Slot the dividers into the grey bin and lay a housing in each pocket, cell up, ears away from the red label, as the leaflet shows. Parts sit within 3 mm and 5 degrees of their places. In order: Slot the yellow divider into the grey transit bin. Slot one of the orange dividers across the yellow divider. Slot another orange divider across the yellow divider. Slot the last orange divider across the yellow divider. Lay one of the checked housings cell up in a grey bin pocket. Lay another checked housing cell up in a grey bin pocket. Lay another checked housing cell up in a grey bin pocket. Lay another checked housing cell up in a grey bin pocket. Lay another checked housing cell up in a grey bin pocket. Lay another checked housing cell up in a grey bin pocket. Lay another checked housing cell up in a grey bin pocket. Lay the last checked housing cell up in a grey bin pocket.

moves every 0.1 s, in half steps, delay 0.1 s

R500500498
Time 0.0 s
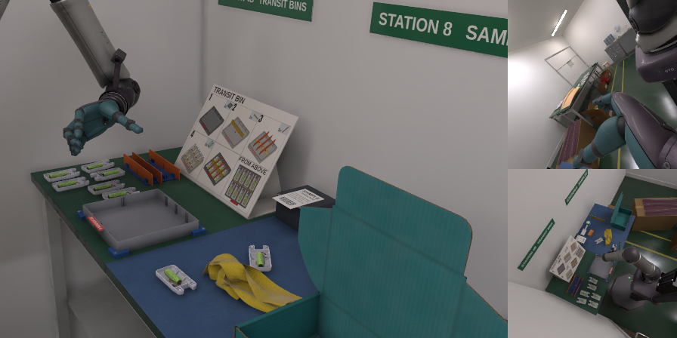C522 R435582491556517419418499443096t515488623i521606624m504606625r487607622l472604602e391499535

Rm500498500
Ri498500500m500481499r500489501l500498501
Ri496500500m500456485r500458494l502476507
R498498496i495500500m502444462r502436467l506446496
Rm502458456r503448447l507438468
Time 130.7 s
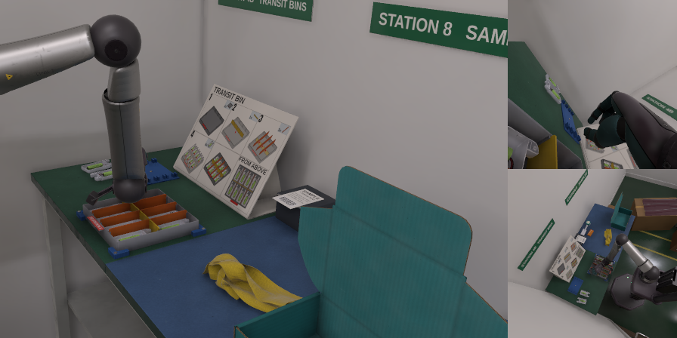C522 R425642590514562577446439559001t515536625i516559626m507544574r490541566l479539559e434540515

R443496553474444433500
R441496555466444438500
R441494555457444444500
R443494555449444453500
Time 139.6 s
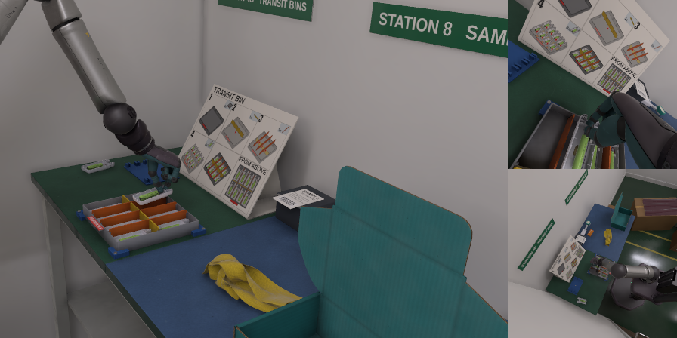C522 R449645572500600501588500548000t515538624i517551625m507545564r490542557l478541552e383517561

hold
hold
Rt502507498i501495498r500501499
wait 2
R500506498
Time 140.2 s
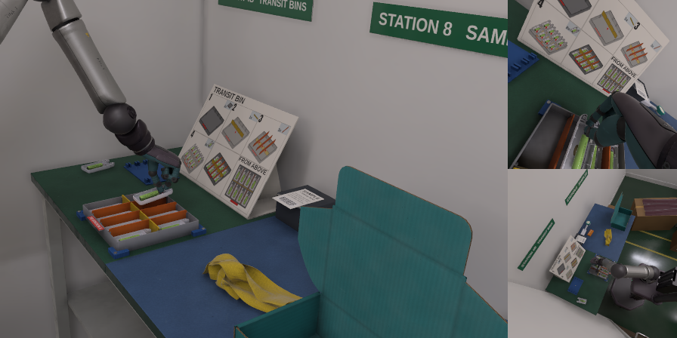C522 R449645572500600501588500548000t515538624i517552625m507545564r490543557l478541552e382517561

R500514498
R500524498500500502500
R500534498
R500538498e505542522
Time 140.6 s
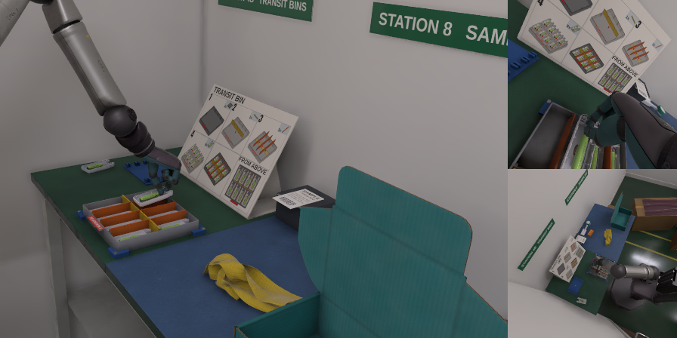C522 R449647572499600501588500548000t516539624i517552625m507545564r490543557l478541552e384520562

R500542498502500500500e498552530
R500540498506500494500e484562539
R498538498511500485500e471576548
R496532496517502477500
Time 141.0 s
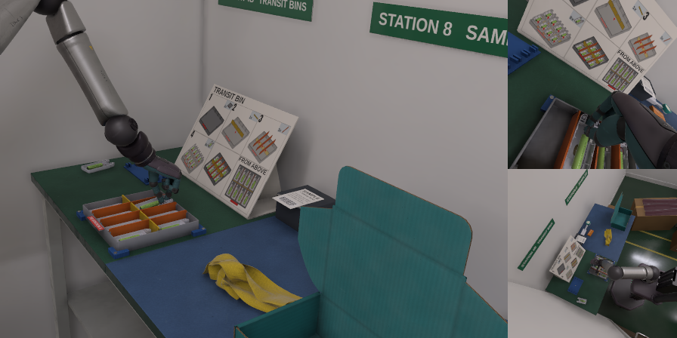C522 R449653572500600502588500548000t516539624i517552625m507545564r490543557l478541552e383526566

R496522494518502473500
R496512494518500473500
R498504494515500477500
R500502494
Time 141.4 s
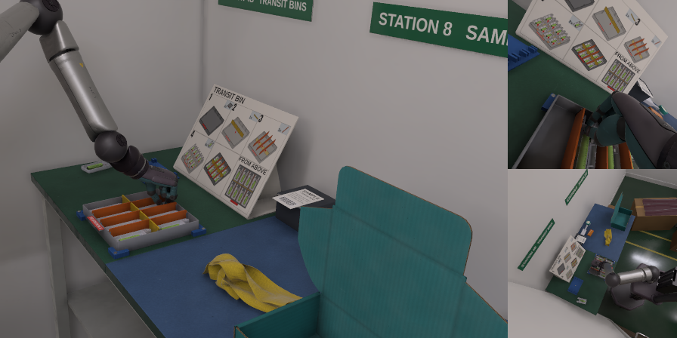C522 R449658572512599511587485547000t516539624i517552625m507545564r490543557l478541552e376539574

hold
hold
hold
hold
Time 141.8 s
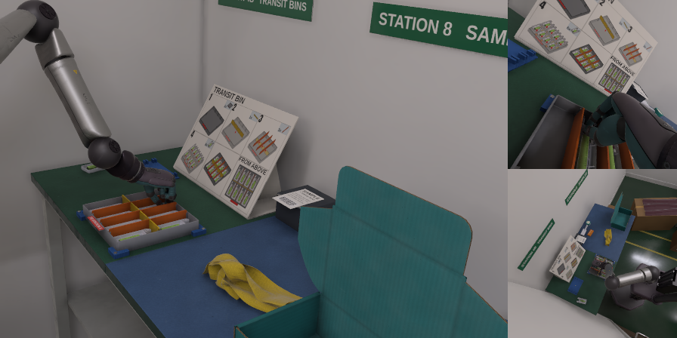C522 R449657572518597514586478546000t516539624i517551625m507545564r490543557l478541552e374543576

R496502496511500485500t500503499i500498499
R494500494520500471500t499500500i500500501
R492496492530500458500t500498500i500503500
R492494492533500454500t501496500i500504500e451610525
R491492490533500452500
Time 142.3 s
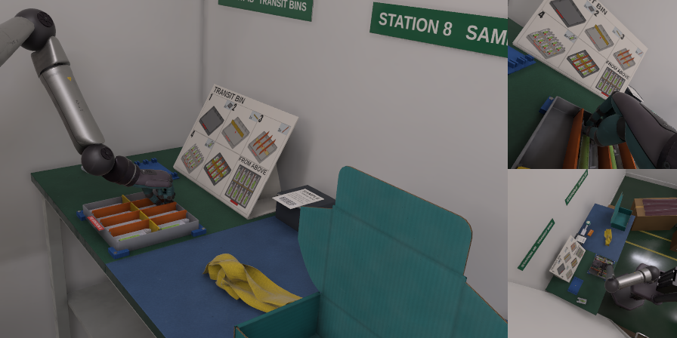C522 R449657572528593522583465544000t515538625i517552625m507545564r490543557l478541552e370550578

R491486490531500454500
R492464492524500465500
R488440503t500497500
R468426536511498489500t499500500i499502500m500498503r500498503l500499503
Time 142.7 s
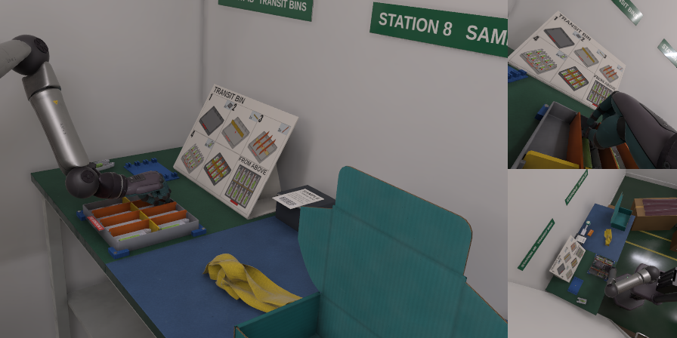C522 R448654572549579537571440536000t516535624i517555625m507545564r490543557l478541552e364565580

R444430575514494495500i499503500m500498504r500498504e430432502
R418454607524490493500m500500503r500497505
R405476626531486490500m499500507r500499506l501498503
R399492632534482494500i500501501l501498503
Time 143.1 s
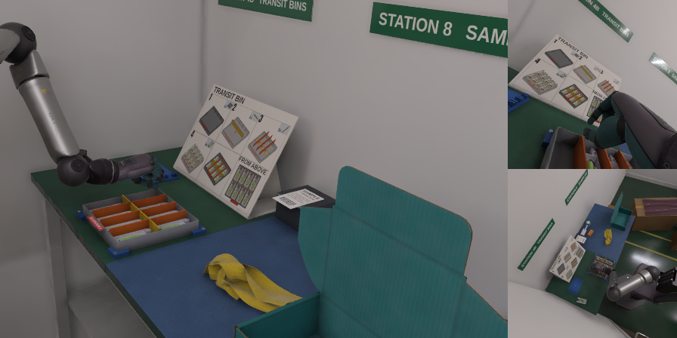C522 R440642584552572546566432532000t516535624i516557625m507543568r490540561l478540554e352556580

R402496636528478504500l501499503e442490495
R402498636521476513500
R402496636513474521500m500501501r500500501l500500502
R404496638496472532500
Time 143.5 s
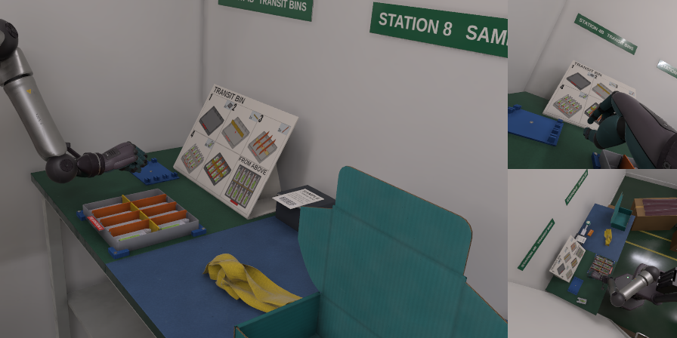C522 R425642604546565560564428528001t516535624i516558626m506543573r490540565l479539558e345554580

R408492638476472541500e487394477
R415490631455474549500e500370466
R423490623439478550500e512368459
R428494614429480548500e524390461
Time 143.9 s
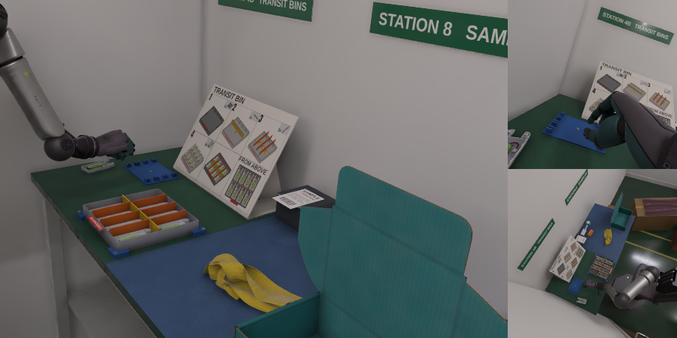C522 R410642626523577560572445543001t516535624i516558626m506544574r490540566l479539559e342540577

R434498608424484544500e528428472
R439520598426486538500
R447542585434488532500
R461560556451492523500
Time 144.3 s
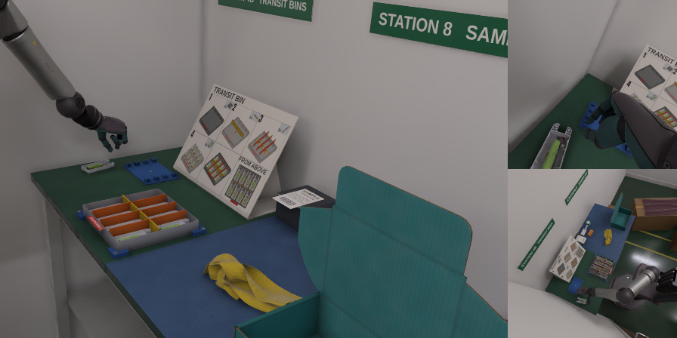C522 R398644644497597526576485564001t516535624i516558626m506544574r490540566l479539559e346527572

R478564529471496516500
R490546507
hold
hold
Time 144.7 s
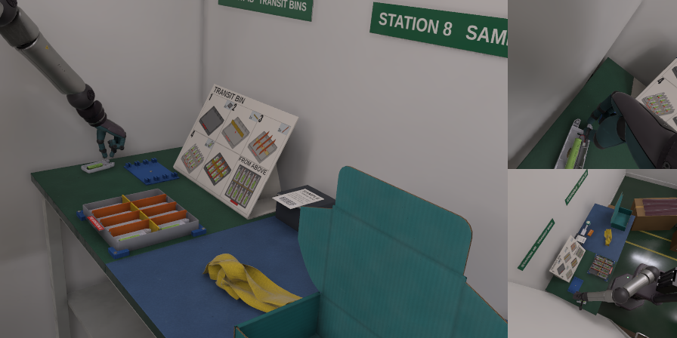C522 R392653650486599504574508567001t516535624i516558626m506544574r490540566l479539559e350535576

hold
hold
R500500498
R498504498
R498508498
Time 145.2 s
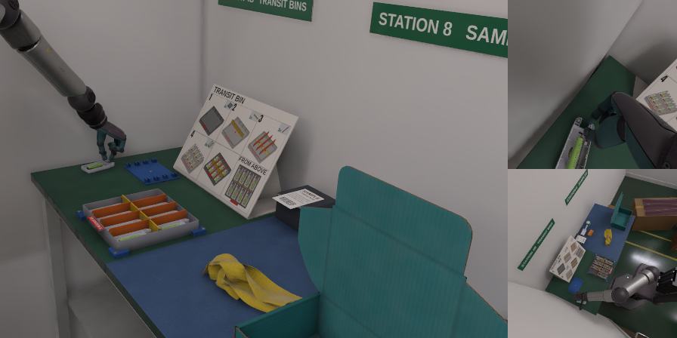C522 R392654650486599504574508567001t516535624i516558626m506544574r490540566l479539559e350536576

R496512498
R496512498
R496512498
R498512498
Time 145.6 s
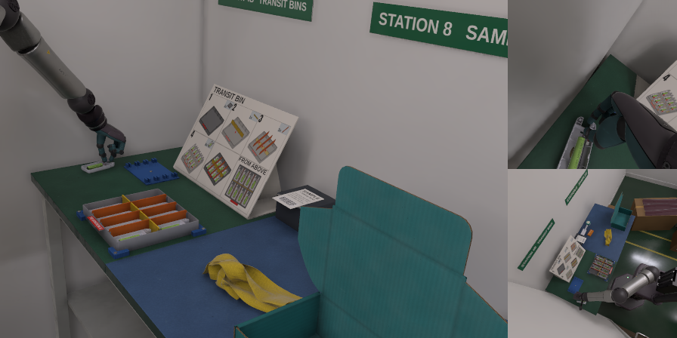C522 R392656650486599504574508567001t516535624i516558626m506544574r490540566l479539559e350537577

R498514498
R498514498
R498512498
Rt499500500
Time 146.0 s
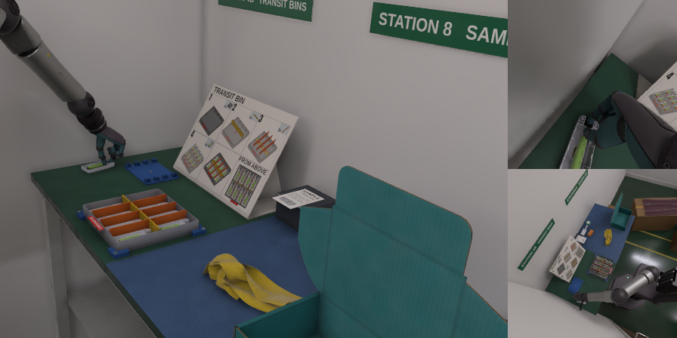C522 R391659650486599504574508567001t516535624i516558626m506544574r490540566l479539559e350539577

Rt499500500
hold
hold
Ri501494500
hold
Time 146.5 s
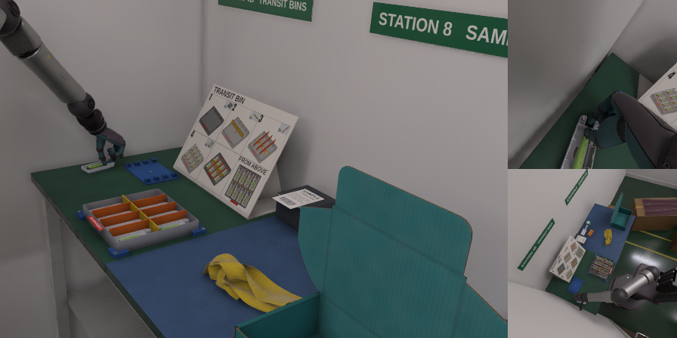C522 R391659651485599504574508567001t515535624i516558626m506544574r490540566l479539559e350540578

Ri500493499
Rt500504499i500496498
R500498496t501508498i501494497m500500497r500500497l500501498
R500484496l501500497
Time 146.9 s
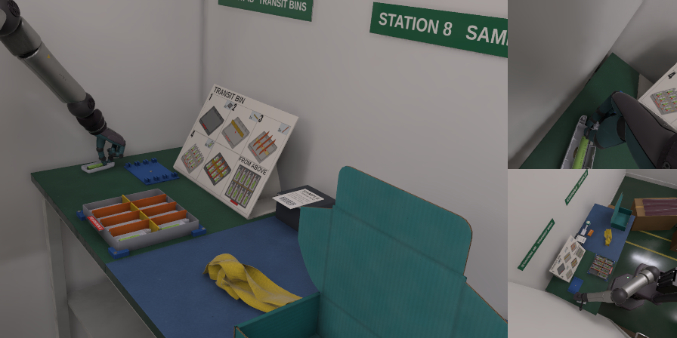C522 R391659651485599504574508567000t515535624i517551625m506544574r490540566l479539559e350540578

R500464496500500498500m500500497r500500497l501501497
R500440498t501505498m500500497r500500497l501501498
R498426496i501494498m500500497r500500497l500501498
R500428496m500500497l500500498
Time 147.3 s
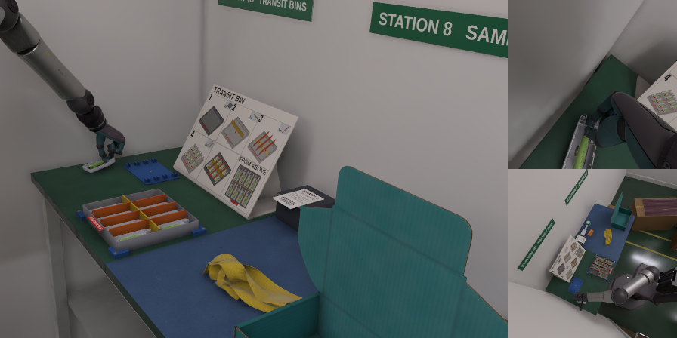C522 R391655651486599504574508567000t515538624i517551625m506544571r490540562l479540556e349537577

R500442496m500500497r500500497l500500498
R500464498
Rt501506498m500500497r500501498l500501498
R500492498
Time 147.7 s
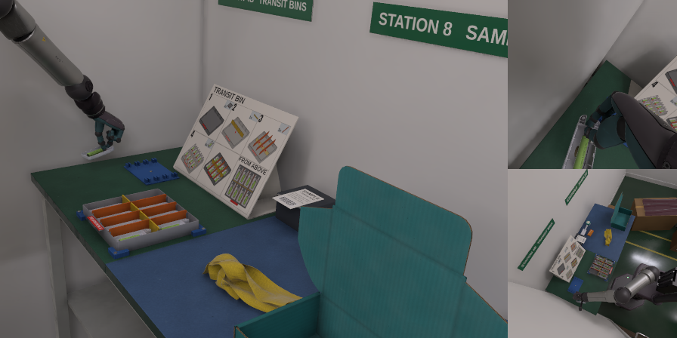C522 R391646650486599504574508567000t515537624i517550625m506544567r490540559l479540553e348530574

hold
Rm500501499r500501499l500501499
hold
hold
R511486481t501506499r499501499
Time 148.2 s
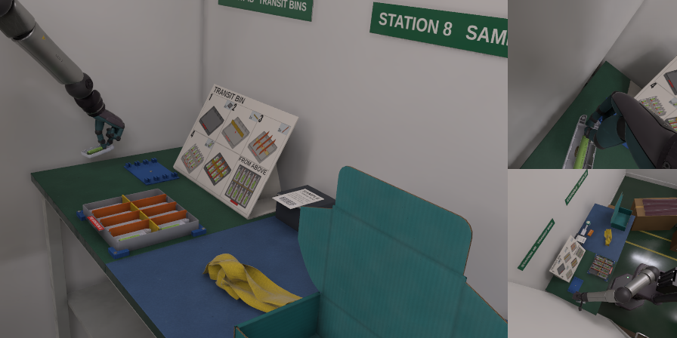C522 R391645650486599504574508567000t515537624i517550625m506545564r490541558l478542552e348529574

R526474460500502500500
R550472429502506500500
R570480400502510500500
R585492379502512498500
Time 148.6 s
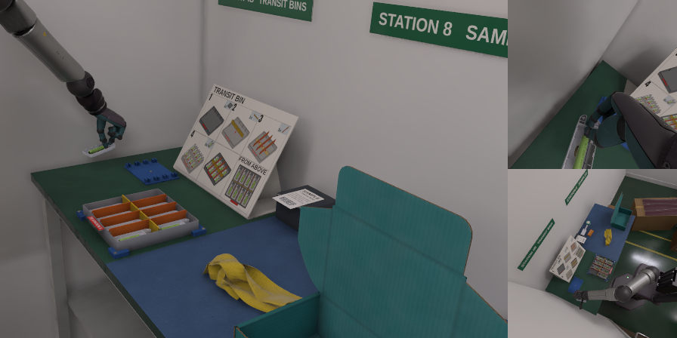C522 R395642646486599504574507566000t515537624i517551625m506545564r490542557l478542551e350525572

R593496370502514498500
R593498366502514498500
R593498366502516498500
R592498364502516498500
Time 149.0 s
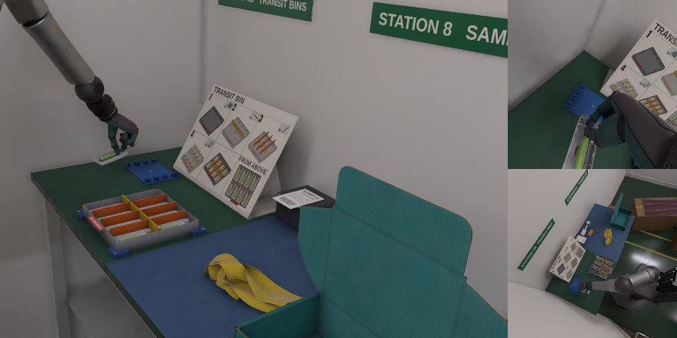C522 R409642627488599506579506561000t515537624i517551625m506545564r489542557l478542551e362517566

R592498364502516498500
R594498364504516498500
R593498366504514498500
R587502375502514498500
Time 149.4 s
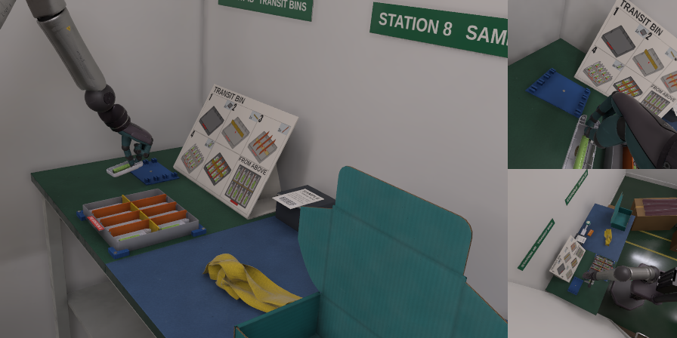C522 R424641606490599509584504554000t515537624i517551625m506545564r489542557l478542551e377511558

R580504387502510498500
R561514410500508498500
R542522435
R524520463
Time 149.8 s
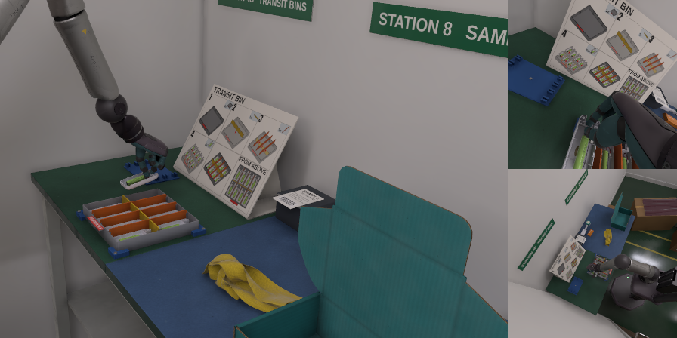C522 R438642588492599510588502548000t515537624i517551625m506545564r489542557l478542551e392509549

hold
hold
hold
hold
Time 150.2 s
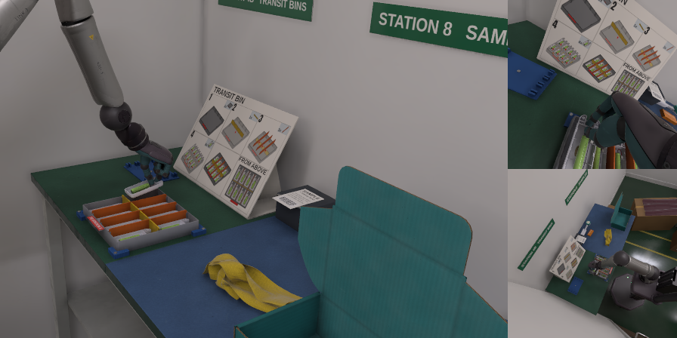C522 R441645584492599510588502547000t515537624i517551625m506545564r489542557l478542551e396511547

R500506496500502502500
R500512496
R500524496
R500532496500500502500
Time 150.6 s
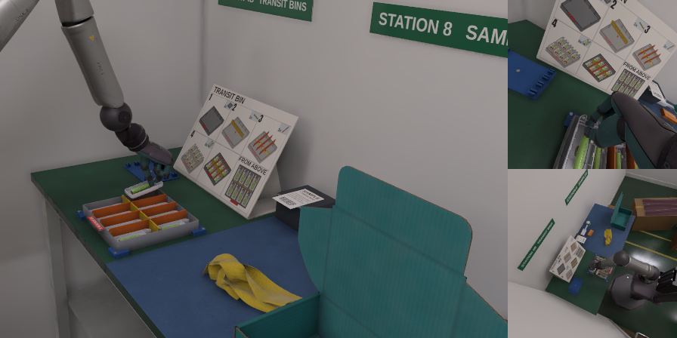C522 R441646583491599510588503547000t515537624i517551625m506545564r489542557l478542551e397512548

R500540496
R498542498502500500500
R498542498508500492500e506544532
R498538498513500481500
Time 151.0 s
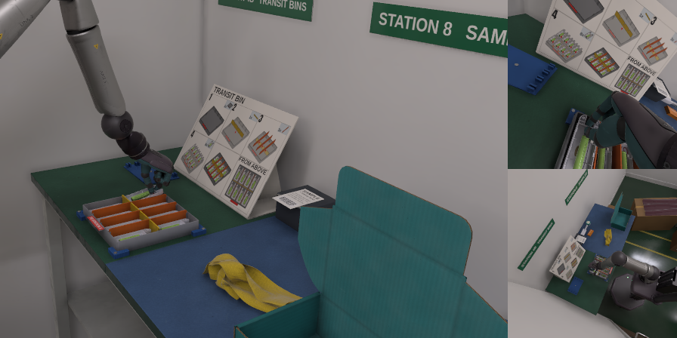C522 R441652583491599510588504547000t515537624i517551625m506545564r489542557l478542551e400516549

R496530496518500473500
R496520494520500471500
R494512494519500475500
R496506494515500479500
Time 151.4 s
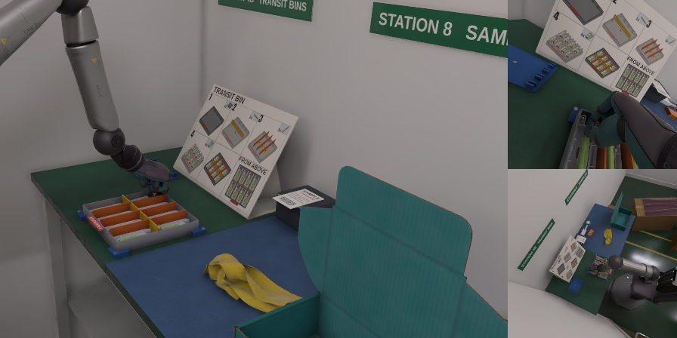C522 R441657584502598518588490546000t515538624i517550625m506545564r489542557l478542551e399524556

R498504494509500485500
R498504496506500492500
hold
hold
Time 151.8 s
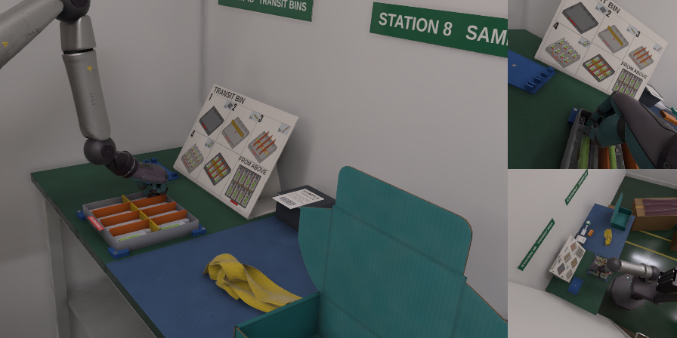C522 R441657583511596525586479546000t515538624i517550624m506545564r489542557l478542551e398528559

hold
R498502496511500485500i500497499
R496500494520500471500t500502500i500499500
R492496492530500458500t500499500i500501500
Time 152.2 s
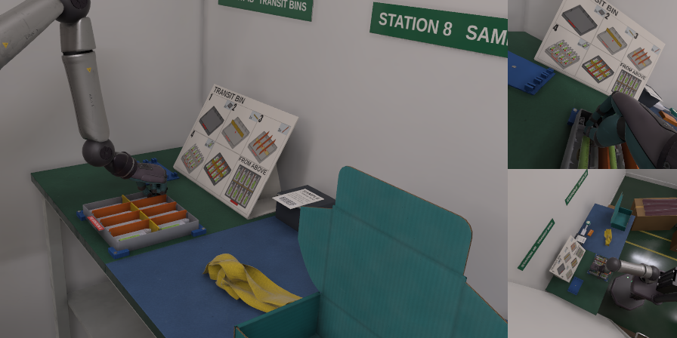C522 R441657583514595527586475545000t515538624i517550624m506545564r489542557l478542551e398528559

R492494492531500454500t500497500i500504500
R491492490533502452500t500496500
R491488490531502454500t500496500
R492470492524500467500
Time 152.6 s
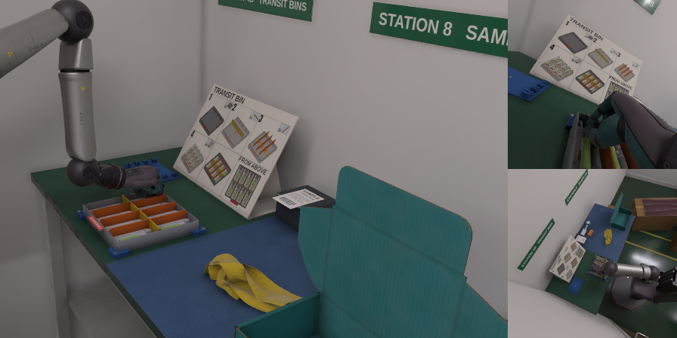C522 R441655583535583542577448538000t516537624i517552624m506545564r489542557l478542551e398540564

R496446494t500497500
R500410492502500496500t499500500i500502500m500500502r500500502l500499501
R503382486490502507500t500501500i499504501m500501503r501498503l500500503
R504374460481504517500i499504501m500499506r500499506l501498505
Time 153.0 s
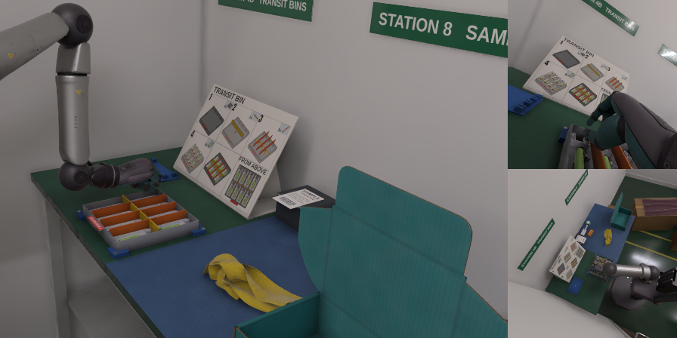C522 R440646583544576548571438534000t515534624i517554624m506545565r490542558l478541552e397543566

R504380428473506524500t500501500i499503501m500499504r500500504l500499503e457318418
R506400395470506528500r500500503e460332402
R507418375466506530500i500501500m500500502r500500502l501499503
R506436367466506528500m500500502r500500502
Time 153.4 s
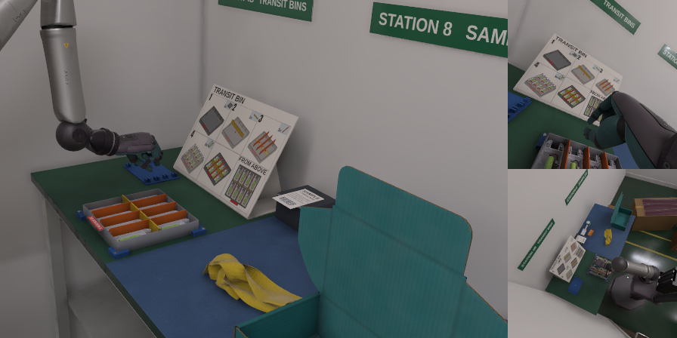C522 R441628572535587535578452540001t515535624i516557625m506544570r490541563l478540556e391515555

R506446367469506526500m500500502r500500502
R505456382475504521500m500500502r500500502l500500502
R504464402483504515500
R502478434488502509500m500500502
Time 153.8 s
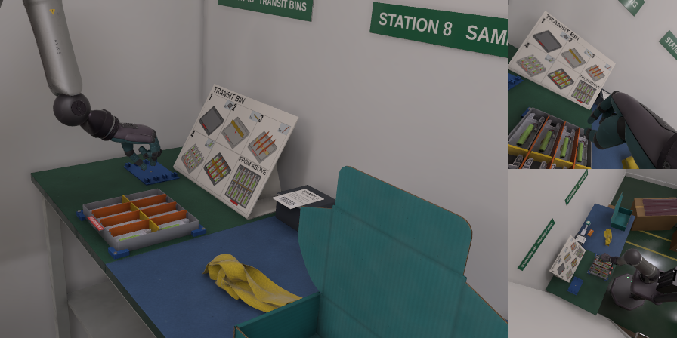C522 R442619549522596518585472544001t515535624i516558625m506544573r490541566l479539559e386494533

hold
R499496486m500499501
hold
hold
Ri499501500
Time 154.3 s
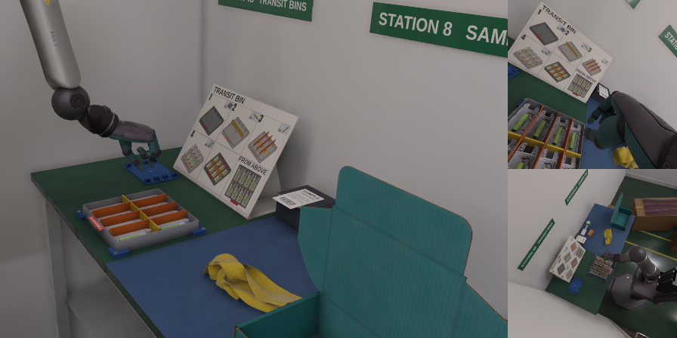C522 R442618545521597515586474544000t515535624i516558625m506543574r490541566l479539560e385492530

Rt514505500i499514502m500500502r500499501
Rt537521491i498541499m498512532r500498515l500499504
Rt548537477i505565487m497555551r497523547l497508529
Rt536550462i507566474m495599530r492575548l487542544
Rt506552456i510544474m500598496r493604514l478576525
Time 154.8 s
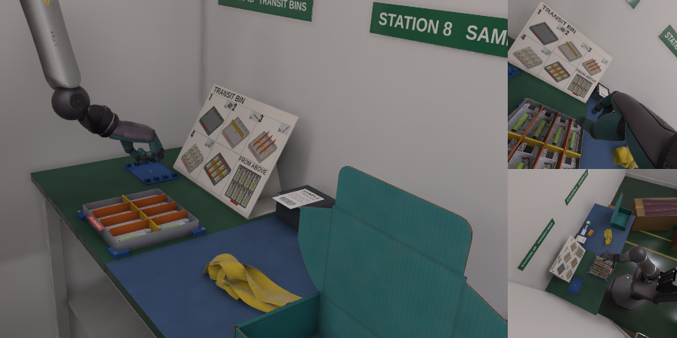C522 R442618545521597515586474544008t550552617i515596625m504555607r490539585l480538568e385492530

Rt492534471i508522483m502559476l481571501
Rt490514489i505505496m503511492r500529486l492537489
Rt497499502i499494507m501491506r500503497l499509493
Rt497486510i492462525m499452519r501479513l501496502
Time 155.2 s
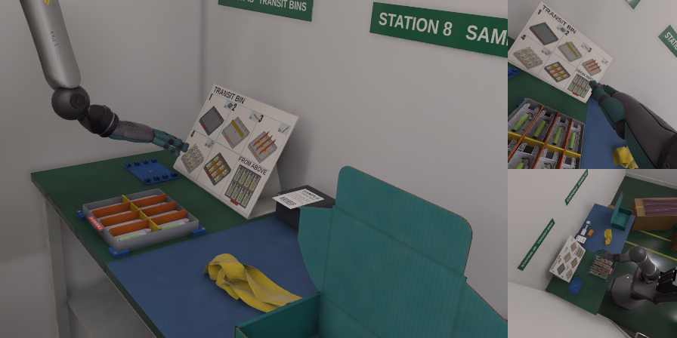C522 R442618545521597516586474544029t560602576i526642599m504649607r483640602l458614593e385492530

Rt489472513i490432526m500412497r504430510l507463511
Rt476460507i494425516m502411465r507407476l517430492
Rt467455495i499443502m503445449r506427451l517433467
Rt476471492i501473497r504470453l519465457
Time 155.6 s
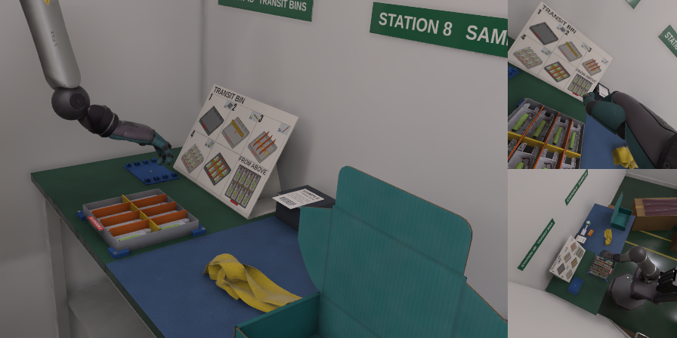C522 R442618545521597515586474544000t541570588i516568629m505551599r488553602l462554597e385492530

Rt486484496i500492498r501496479l507494473
Rt496495498i500497499m500499496r500500494
R496502500t498498499i500496499l500500497
R480514509502498500500t498498499i500497499
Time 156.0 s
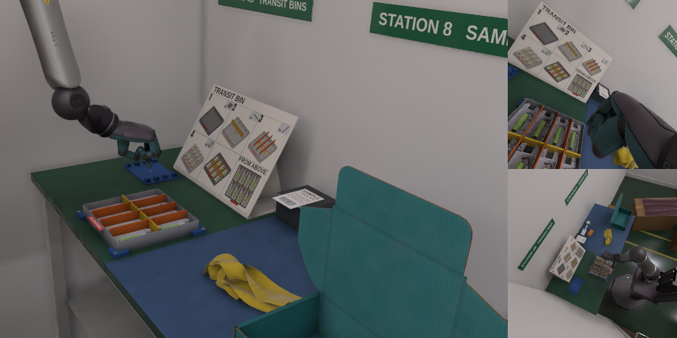C522 R442618545521597515586474544000t523546582i517552626m506544575r490540567l477539561e385492530

R459534524502496500500t499499499r500500499
R430560542504492498500t499499499i500499500
R407580559506488496500
R392594566508486496500i500499500
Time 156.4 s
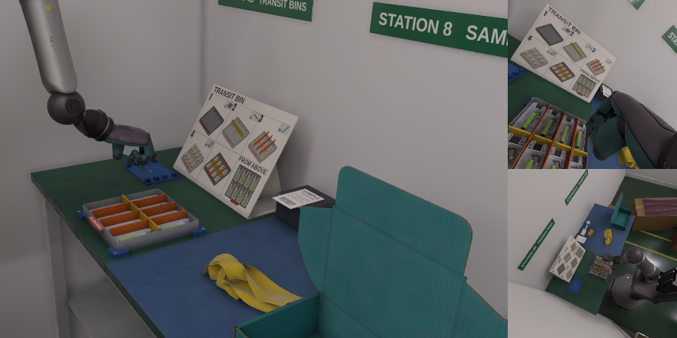C522 R437622548521596517585474546000t522545581i517549625m506544574r490540566l477539560e387495536

R388598569510484495500
R395602562510484495500e501638622
R409600553510486497500e494640607
R432592538e495626582
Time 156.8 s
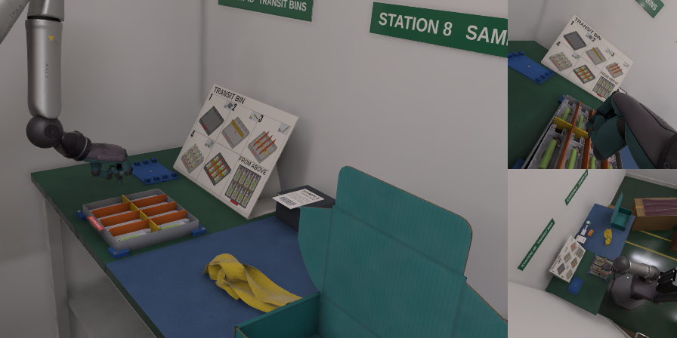C522 R421638560522595523580469551000t521544580i517548624m506543574r490540566l477539560e389514555

R455578523
R476562509502498500500
R490552503
R498540500
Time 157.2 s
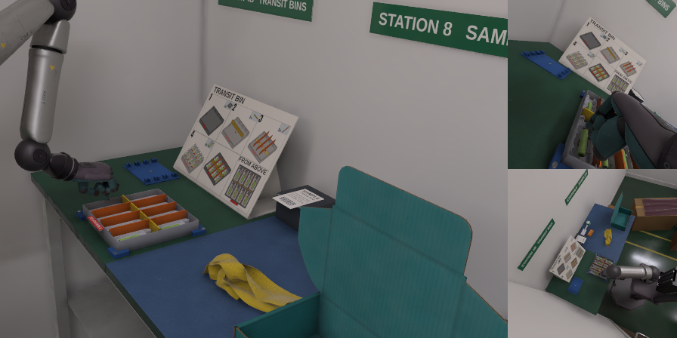C522 R411651565521594526578468553000t521544580i517548624m506543574r490540566l477539560e388532566

R500532498
R500522498
hold
R498506498
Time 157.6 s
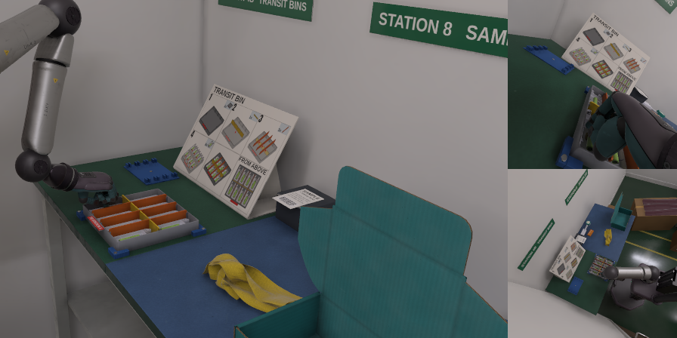C522 R411657565521594526578467554000t521544580i517548624m506543574r490540566l477539560e389539569

hold
R496500498
hold
R496496498
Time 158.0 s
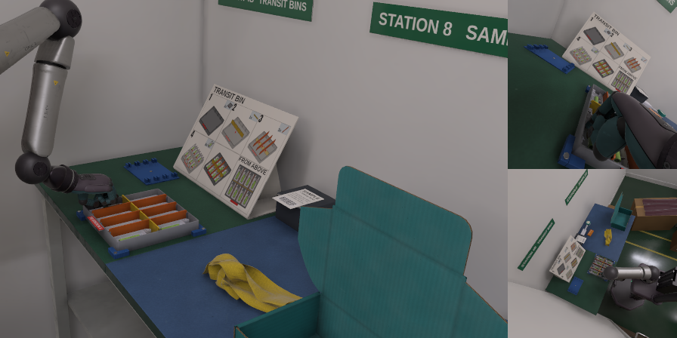C522 R411658565521594527578467554000t521544580i517548625m506543574r490540566l477539560e390540569

R498492498
R500480498
R500468498
R500448498
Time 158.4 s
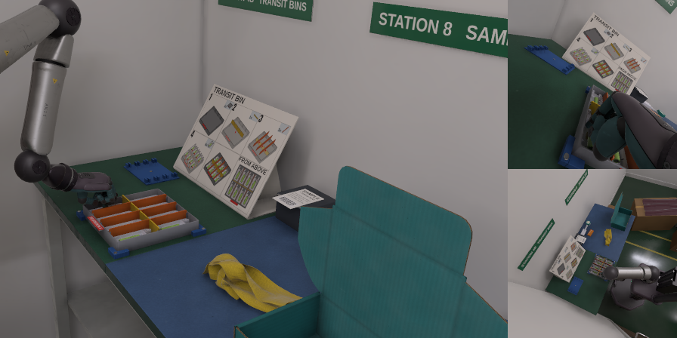C522 R411657566521594526578467554000t521544580i517548625m506543574r490540566l477539560e389539569

R502432496
R513416489
R529408476498502500500
R554404461496506500500
